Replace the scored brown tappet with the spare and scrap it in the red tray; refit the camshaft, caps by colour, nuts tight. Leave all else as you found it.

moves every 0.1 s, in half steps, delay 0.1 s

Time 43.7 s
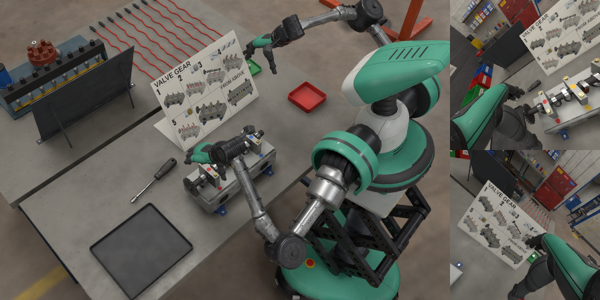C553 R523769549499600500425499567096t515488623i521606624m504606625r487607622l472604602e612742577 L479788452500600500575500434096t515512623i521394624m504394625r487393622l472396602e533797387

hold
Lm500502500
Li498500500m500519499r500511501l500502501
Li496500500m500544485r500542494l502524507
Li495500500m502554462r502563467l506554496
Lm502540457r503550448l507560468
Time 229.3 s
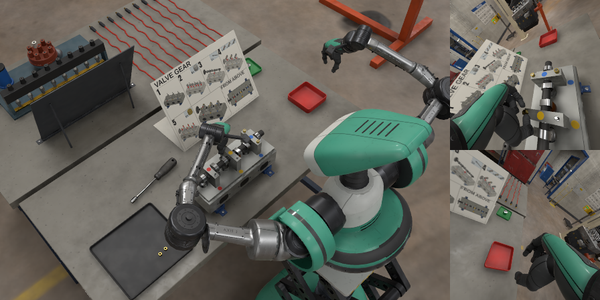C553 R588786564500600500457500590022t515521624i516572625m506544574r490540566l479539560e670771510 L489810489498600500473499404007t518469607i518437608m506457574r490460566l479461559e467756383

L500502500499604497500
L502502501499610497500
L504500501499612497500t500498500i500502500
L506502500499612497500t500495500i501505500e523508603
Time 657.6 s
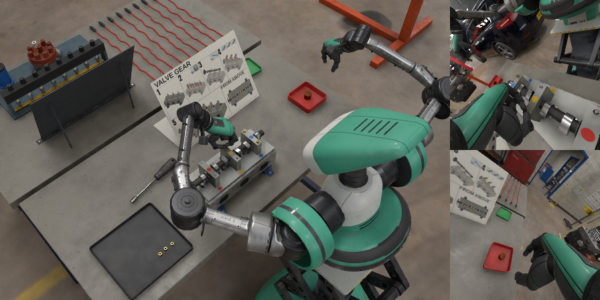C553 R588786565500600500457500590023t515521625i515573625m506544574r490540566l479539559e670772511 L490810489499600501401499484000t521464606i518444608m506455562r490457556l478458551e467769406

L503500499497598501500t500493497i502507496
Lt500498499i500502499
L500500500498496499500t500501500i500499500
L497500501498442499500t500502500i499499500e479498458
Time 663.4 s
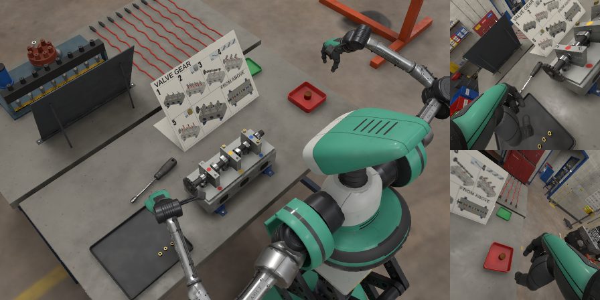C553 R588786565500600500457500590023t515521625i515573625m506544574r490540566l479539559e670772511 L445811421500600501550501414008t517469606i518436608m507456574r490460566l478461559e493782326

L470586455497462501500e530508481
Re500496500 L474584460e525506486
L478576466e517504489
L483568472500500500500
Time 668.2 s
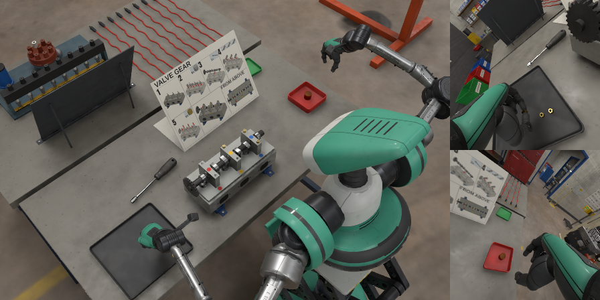C553 R588786565500600500457500590023t515521625i515573625m506544574r490540566l479539559e670772511 L439827410500600501573501432000t518465606i519444608m507455563r490458556l478458551e501784321

L543410546498464499500
L549418552498454499500
L556430562500452500500
L563448571500452500500
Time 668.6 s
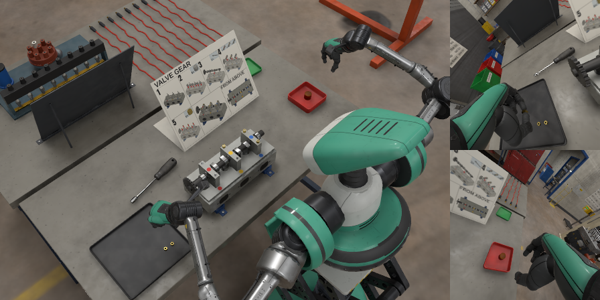C553 R588786565500600500457500590023t515521625i515573625m506544574r490540566l479539559e670772511 L449808420500600500589500454000t518465606i519444608m507455563r490457556l478458551e489779329

L569464577498452499500
L572480580498452499500
Re499500502 L574492581498452499500e419448647
L576498582499450497500e439444657
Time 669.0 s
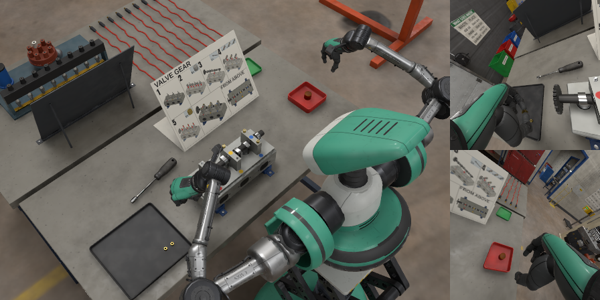C553 R588786565500600500457500590023t515521625i515573625m506544574r490540566l479539559e670772511 L465802436500600501599501488000t518465606i519444608m507455563r490457556l478458551e470770355

L577500584499452497500e466422660
L577500584498452499500e495402661
L575498579499450502500e519406650
L573498579500452500500e539418641
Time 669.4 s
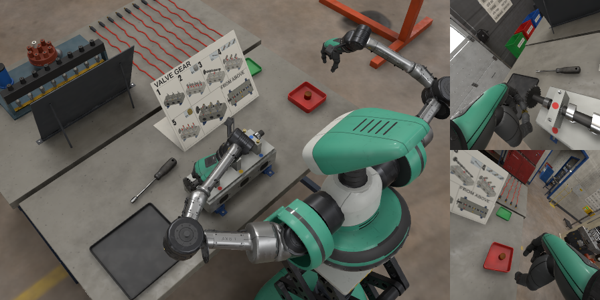C553 R587786565500600500457500590023t515521625i515573625m506544574r490540566l479539559e670772511 L481802454500600500597500524000t518465606i519444608m507455563r490457556l478458551e468751389

L572500576500452500500e555426627
L566502569500452500500e567434613
L558504562501452498500e569450594
L544510548503454499500e563464573
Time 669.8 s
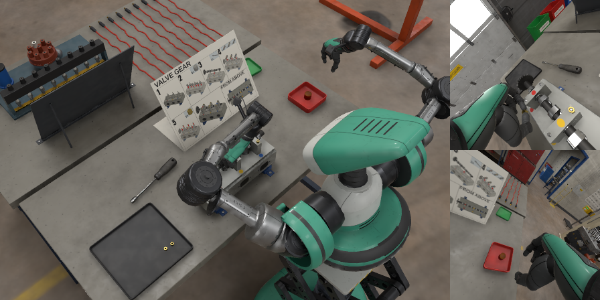C553 R588787566500600500457500590023t515521625i515573625m506544574r490540566l479539559e670772511 L496802469499600499582501557000t518465606i519444608m507455563r490457556l478458551e482737414

L529522532502454501500e552474554
L515524516503464499500e539480534
L504516506501482498500e522486515
Le509492504
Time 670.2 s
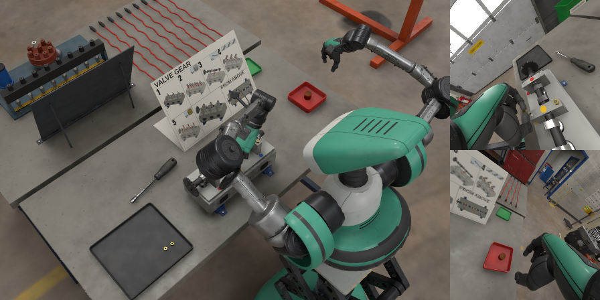C553 R588786566500600500457500590023t515521625i515573625m506544574r490540566l479539559e670772511 L502806476499600500562500578000t518465606i519444608m507455563r490457556l478458551e490733422

hold
L501500498
hold
hold
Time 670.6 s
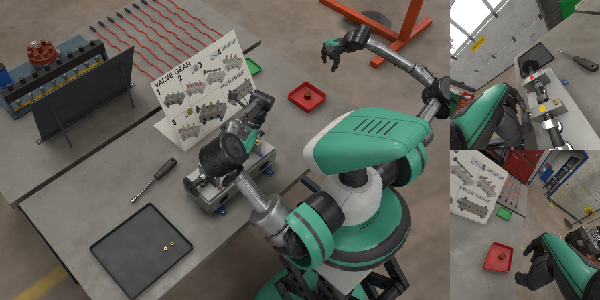C553 R588786565500600500457500590023t515521625i515573625m506544574r490540566l479539559e670772511 L502807476500600500562500579000t518465606i519444608m507455563r490457556l478458551e491732422

L500506500t501493497i502508495
L497514501e507496503
L497516501r500499500e514490503
L498510499502506501500t500492497e511490500
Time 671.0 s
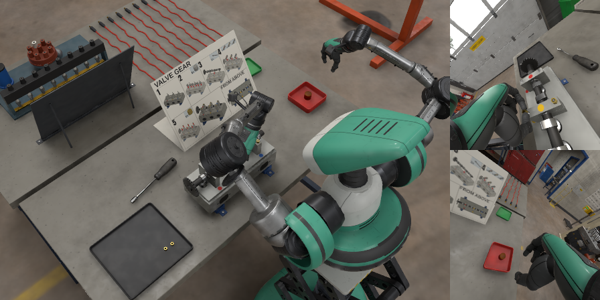C553 R588787565500600500457500590023t515521625i515573625m506544574r490540566l479539559e670772511 L501809476500600500562500579000t518465606i520444608m507455563r490457556l478458551e492732422

L498504499502542501500e501486485
L497502501500580500500
L497502501500600500500
L497502501500604500500
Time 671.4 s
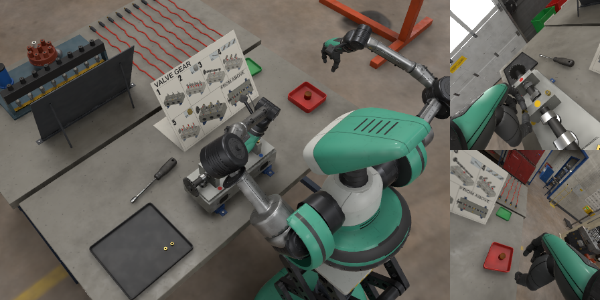C553 R588786565500600500457500590023t515521625i515573625m506544574r490540566l479539559e670772511 L501810476500600500592500540000t518465606i520444608m507455563r490457556l478458551e490729416

L499502502500604500500
L499502502500602500500
L499502502501602498500
L499502502501604498500e455530404
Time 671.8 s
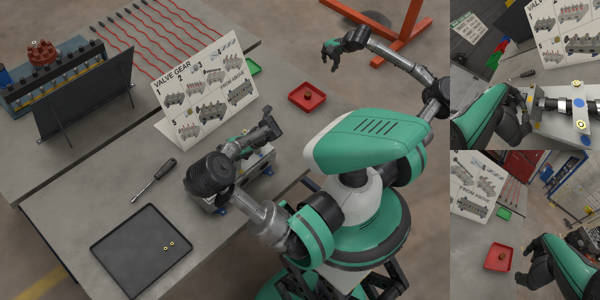C553 R588786565500600500457500590023t515521625i515573625m506544574r490540566l479539559e670772511 L501810476500600500594500465000t517465606i520444608m507455563r490457556l478458551e481731400

L501502503500604500500
L501502503500602500500
L501502503501600498500
L502502501501598498500
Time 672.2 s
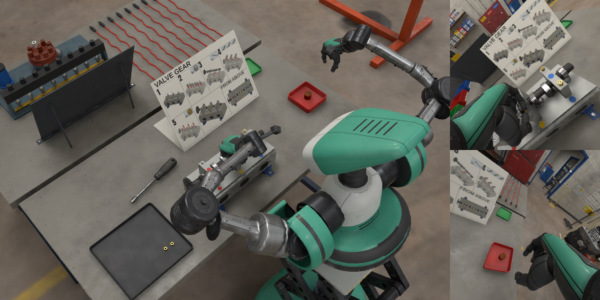C553 R587786565500600500457500590023t515521625i515573625m506544574r490540566l479539559e670772511 L501810477500600500543500410000t517465606i520444608m507455563r490457556l478458551e472742381

L502500501501594498500
L501500503501590498500t502492496
L503500503501588498500e478562490
L502500501502588501500e477572511
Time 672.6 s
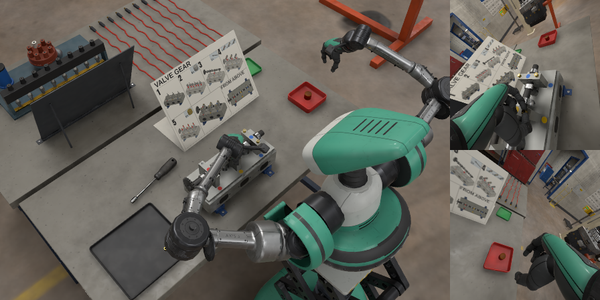C553 R588786565500600500457500590023t515521625i515573625m506544574r490540566l479539559e670772511 L501810477500600500477500403000t517465606i520444608m507455563r490457556l478458551e468754374

L502502501501590498500
L502502501500596500500
L502502501500602500500
L502502501498604499500
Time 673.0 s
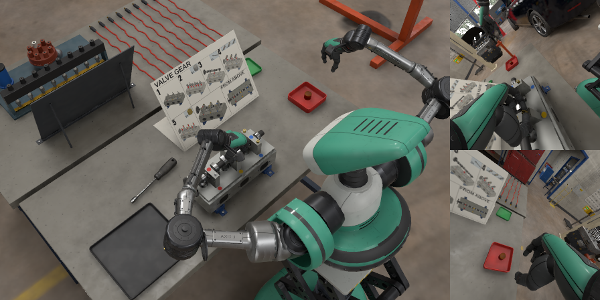C553 R588786565500600500457500590023t515521625i515573625m506544574r490540566l479539559e670772511 L501810477499600501420500440000t518465606i520444608m507455563r490457556l478458551e465763383

L503502499498604499500e501514588
L503500499500604500500
L503500499500606500500e516500594
L503502499498606499500
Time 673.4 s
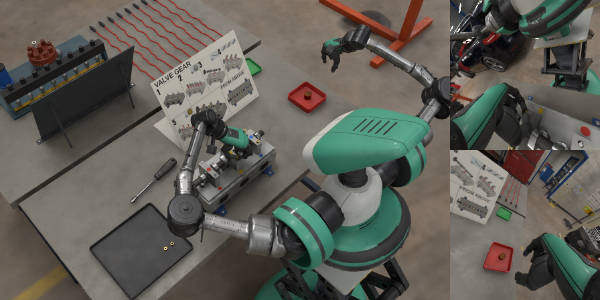C553 R587786565500600500457500590023t515521625i515573625m506544574r490540566l479539559e670772511 L502810477500600502401500513000t518465606i520444608m507455563r490457556l478458551e466765401

L501500498497592501500e526486578
L501500498497552501500
L500500500499518504500
hold
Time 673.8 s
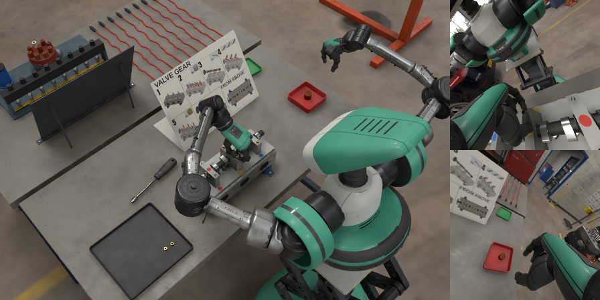C553 R588787566500600500457500590023t515521625i515573625m506544574r490540566l479539559e670772511 L502810477501600501415501553000t518465606i520444608m507455563r490457556l478458551e469764411

hold
hold
Li500506497
L502500501500502500500t501496499i500503499
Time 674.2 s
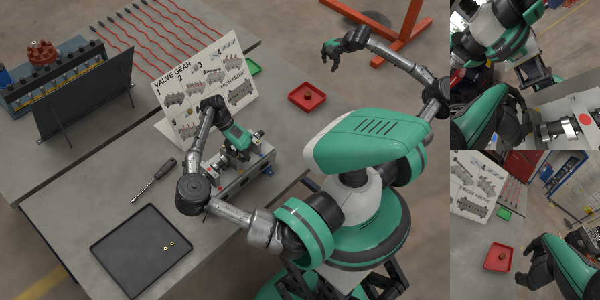C553 R588786565500600500457500590023t515521625i515573625m506544574r490540566l479539559e670772511 L502810476500600501415500553000t518465606i519444608m507455563r490457556l478458551e470764412

L502500501500504500500t500501500i501500500
L501500503500496500500i501499500
L499500502500458500500t500502500i500498500
L499500502500418500500t500503501i500498500e479498437
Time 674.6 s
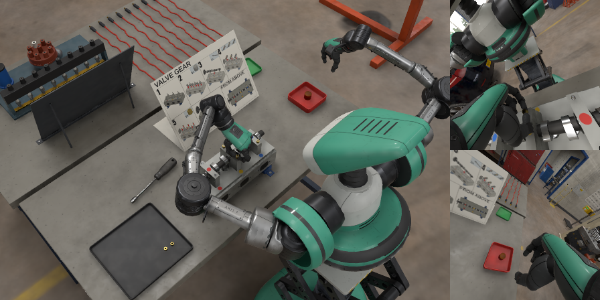C553 R588787566500600500457500590023t515521625i515573625m506544574r490540566l479539559e670772511 L502810477500600501410500544003t518467606i520443608m507455563r490457556l478458551e469764410

L497498501500400500500t500504500i500496500
L496498499500396500500e482492406
L496498499500394500500t500500499i499496500m500501505r500502503l500502504
L498498499501394498500t499499500i498497500m500502507r500501503l500501503
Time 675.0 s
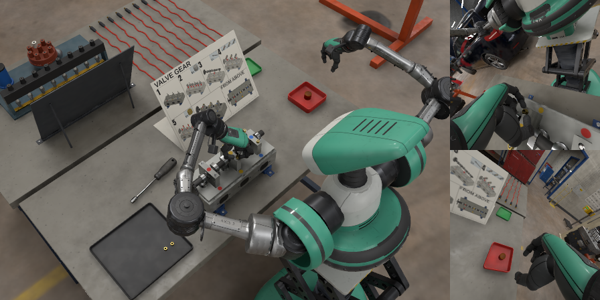C553 R587786565500600500457500590023t515521625i515573625m506544574r490540566l479539559e670772511 L501810477499600500402499480008t518470606i520439608m507455563r490457556l478458551e465763397

L498498499503396499500m500502507r500502506l501502505e504486416
L496500499502396501500m500500506r500501504l501500503
L499498497502400501500l500500503
L501498498503406499500r500500502l500500502
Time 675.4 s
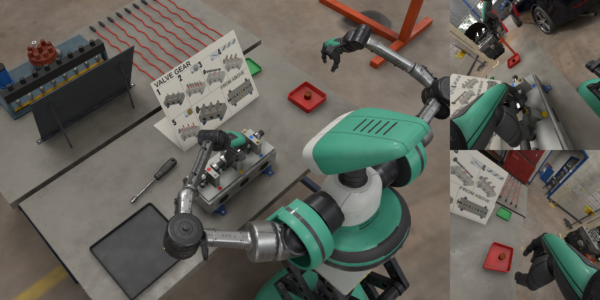C553 R588786565500600500457500590023t515521625i515573625m506544574r490540566l479539559e670772511 L501810477499600499451499413007t518469607i518437608m507457573r490459562l478460557e466759376

L501498498500410500500m499500501r500500502e511468481
L499498497500410500500r500500502l500500502
L499498497499408502500m500500501r500500502
L499500497499402502500l501500501
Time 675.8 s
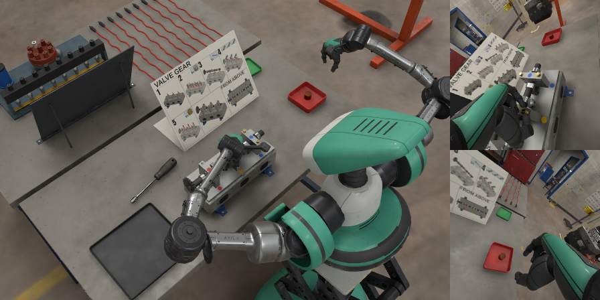C553 R588786565500600500457500590023t515521625i515573625m506544574r490540566l479539559e670772511 L501810476501600499516499401007t518469607i518437608m506457574r490459565l478460559e468753375

L501500498499396502500e516442570
L501498498499394504500
L500498500499396504500l500501500e532442602
L502500501499396504500
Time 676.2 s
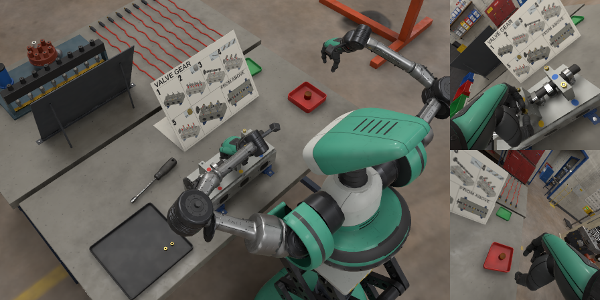C553 R588786565500600500457500590023t515521625i515573625m506544574r490540566l479539559e670772511 L501810476501600501580499440008t518469607i518437608m506457574r490459565l479461559e472742392

L501500498499396504500e542466603
L503500497497396501500
L503498497497394501500t500495500i501505500e541490586
L503498499497396501500e551480575
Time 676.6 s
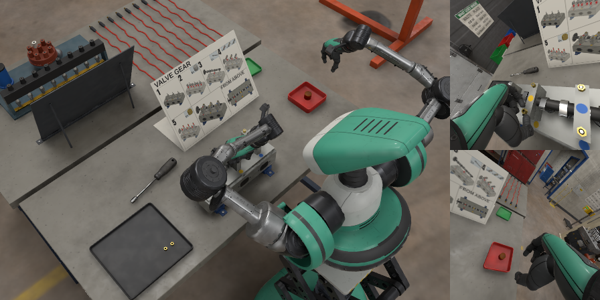C553 R588787565500600500457500590023t515521625i515573625m506544574r490540566l479539559e670772511 L501810476501600501600499503007t518469607i518437608m506457574r490459566l479461559e479737407

L503500499497396501500i500505500e562466562
L504498500497396501500t500503500i500505500e563468554
L504496501497414501500i500505500e547480539
L502498501498456499500t500502499i500501499
